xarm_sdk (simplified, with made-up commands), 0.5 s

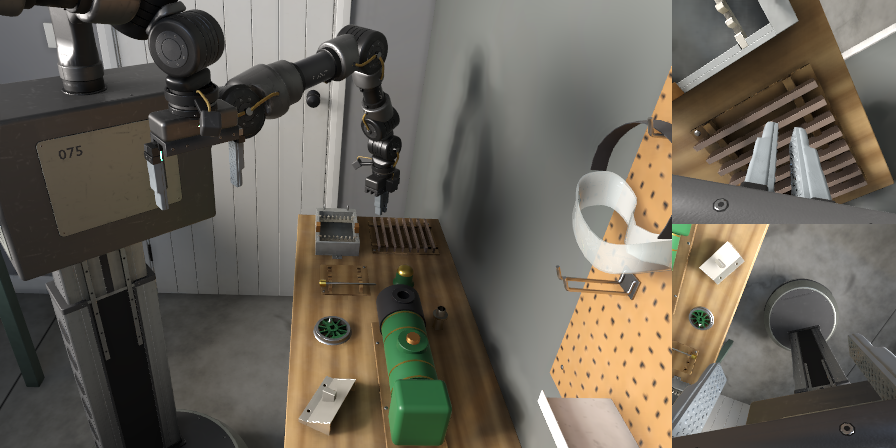R 311 59 494, 0 0 -100, 0 -100 0, 110. L 33 775 74, 4 4 -100, -14 99 3, 13. Base. Camera 944 -251 875, -62 57 -53, 65 76 6
right.set_servo_cartesian([311.3, 59.4, 493.8, 180.0, 0.0, -0.1])
right.set_gripper_position(850)
left.set_servo_cartesian([33.0, 774.6, 74.0, 178.0, 2.6, -172.1])
left.set_gripper_position(97)
base.move(0.0, 0.0, 0.0)

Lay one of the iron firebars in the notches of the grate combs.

right.set_servo_cartesian([311.3, 58.9, 493.8, 180.0, 0.0, -0.1])
left.set_servo_cartesian([112.0, 860.6, 70.7, 173.6, 1.3, -210.4])
